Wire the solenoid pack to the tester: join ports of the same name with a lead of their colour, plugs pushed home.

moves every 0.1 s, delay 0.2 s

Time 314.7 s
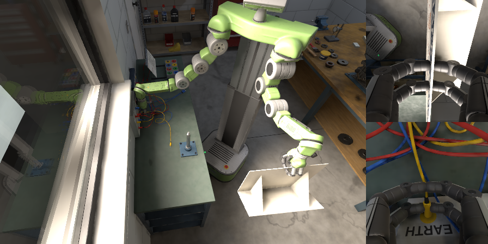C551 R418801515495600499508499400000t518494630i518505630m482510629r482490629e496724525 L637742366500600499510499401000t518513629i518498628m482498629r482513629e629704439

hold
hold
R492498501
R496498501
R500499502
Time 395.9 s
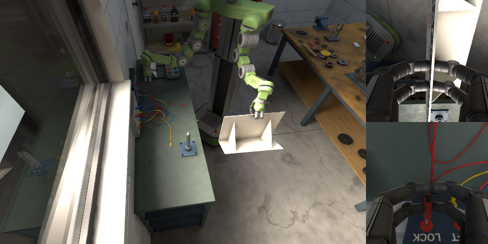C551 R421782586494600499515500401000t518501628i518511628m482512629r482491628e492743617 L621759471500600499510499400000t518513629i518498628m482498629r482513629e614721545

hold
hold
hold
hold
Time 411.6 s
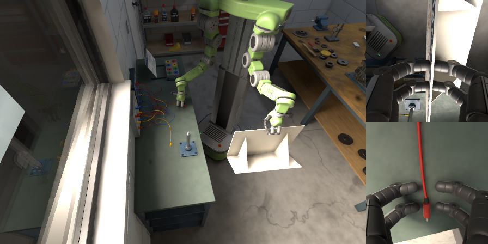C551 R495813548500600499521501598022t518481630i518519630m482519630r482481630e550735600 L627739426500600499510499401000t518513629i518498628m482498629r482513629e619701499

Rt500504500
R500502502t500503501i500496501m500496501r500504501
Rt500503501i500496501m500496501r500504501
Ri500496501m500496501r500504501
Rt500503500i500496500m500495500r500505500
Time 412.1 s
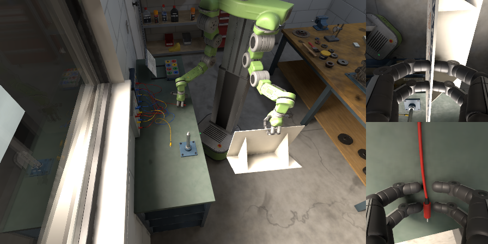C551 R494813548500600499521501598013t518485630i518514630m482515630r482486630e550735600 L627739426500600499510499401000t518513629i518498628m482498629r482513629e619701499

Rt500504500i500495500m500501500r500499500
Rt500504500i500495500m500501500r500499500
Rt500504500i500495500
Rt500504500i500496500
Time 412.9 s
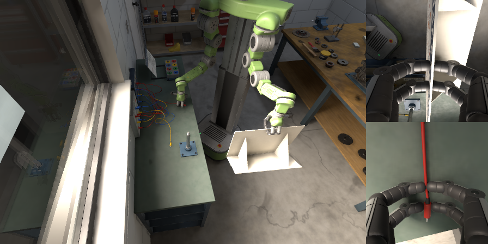C551 R494813548500600499521501598000t518492631i518507631m482514630r482487631e550735600 L627739426500600499510499401000t518513629i518498628m482498629r482513629e619701499

Rt500521483i500470472m500470475r500531474
Ri500472474
Rt501519486i500473476m500471478r500529477
hold
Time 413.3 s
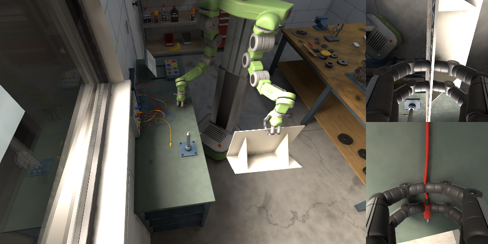C551 R494813548500600499521501598000t517494628i518504628m482511628r482490628e550735600 L627739426500600499510499401000t518513629i518498628m482498629r482513629e619701499

hold
Ri500472476
hold
R500497501
R500493501
R500485501t500519485i500472475
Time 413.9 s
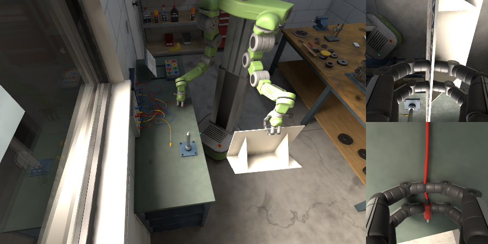C551 R495813549500600499521500598000t519494628i518504628m482511628r482490628e550735600 L627739426500600499510499401000t518513629i518498628m482498629r482513629e619701499

R499478501500501500500
R495471499500506500500
R490467496500512500500t499519485
R483467493500521499500
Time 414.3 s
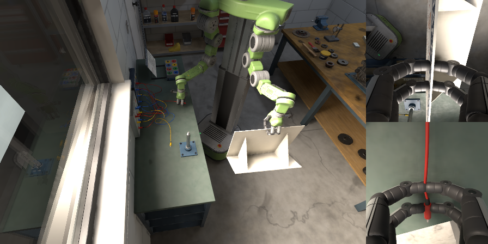C551 R493803548500600499526501597000t519494628i518504628m482511628r482490628e551734600 L627739426500600499510499401000t518513629i518498628m482498629r482513629e619701499

R477470490500529499500
R471475487500536499500r500529477
R468478485500541499500
R466480484500543499500
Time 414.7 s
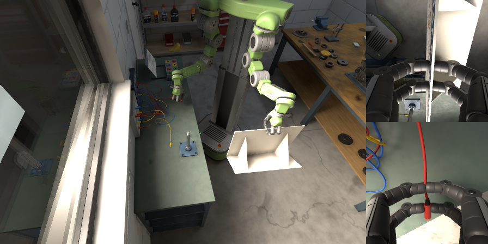C551 R485793544500600499559501581000t518495628i518504628m482511628r482490628e544733594 L627739426500600499510499401000t518513629i518498628m482498629r482513629e619701499

R466480484500544500500
R467480485499544500500
R467480485499543500500
R467480484499543500500
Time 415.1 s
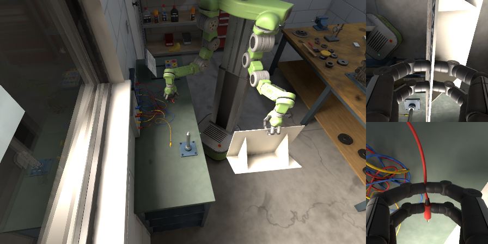C551 R471785537500600498595500531000t518495628i518504628m482511628r482490628e532733584 L627739426500600499510499401000t518513629i518498628m482498629r482513629e619701499

R466480484499544500500
R466480485499544500500
R467480485499543500500
R467480484499543501500
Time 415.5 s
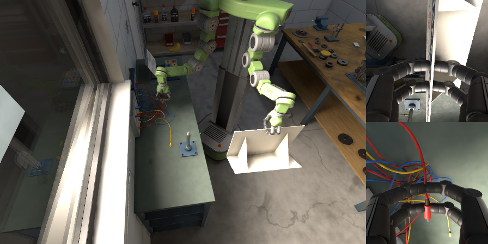C551 R456776529499600497593500463000t518495628i518504628m482511628r482490628e519730576 L627739426500600499510499401000t518513629i518498628m482498629r482513629e619701499

R467480484499544501500
R467480485499544501500
R468481485499542501500
R471487487500537501500
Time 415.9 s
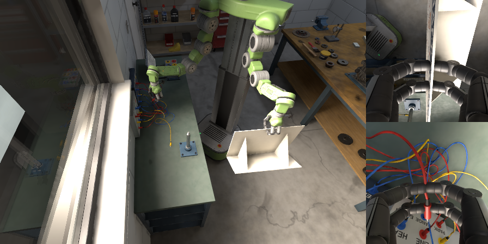C551 R443769523497600498560500420000t518495628i518504628m482511628r482490628e507724568 L627739426500600499510499401000t518513629i518498628m482498629r482513629e619701499

R474493489500530501500
R480500493499521501500
R486504496499514501500
R492507499
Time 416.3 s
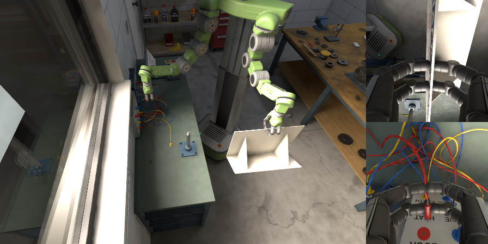C551 R432766518496600499521500402000t518495628i518504628m482511628r482490628e497719561 L627739426500600499510499401000t518513629i518498628m482498629r482513629e619701499

R496506500
R499504501
hold
hold
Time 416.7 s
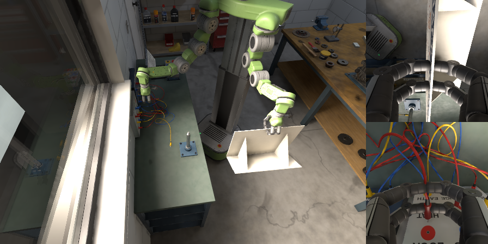C551 R430768517495600499515500401000t518495628i518504628m482511628r482490628e496718561 L627739426500600499510499401000t518513629i518498628m482498629r482513629e619701499

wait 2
R496498501
R491498500
R488498500
R489498500500500499500
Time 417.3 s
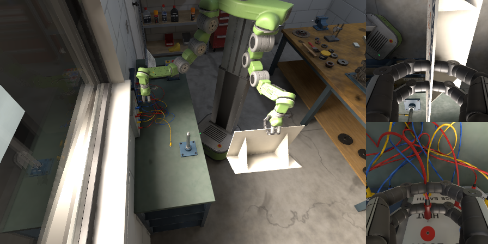C551 R429768517495600499515500401000t518495628i518504628m482511628r482490628e495717560 L627739426500600499510499401000t518513629i518498628m482498629r482513629e619701499

R491498500
R493499500
R494500501
R494498501
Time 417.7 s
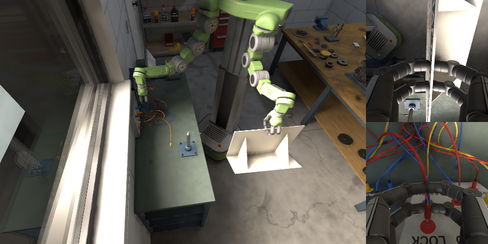C551 R425768516496600499515500401000t518495628i518504628m482511628r482490628e491714559 L627739426500600499510499401000t518513629i518498628m482498629r482513629e619701499

R494498501
R495498500
R495498500
R494498501
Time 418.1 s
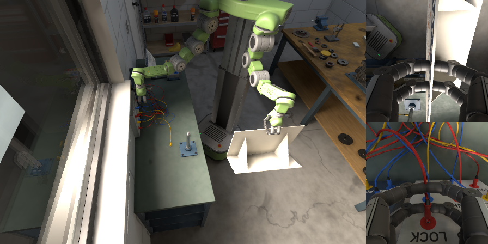C551 R422768516496600499515500401000t518495628i518504628m482511628r482490628e489712558 L627739426500600499510499401000t518513629i518498628m482498629r482513629e619701499

R493498501
R493498500
R493498500
R491497501
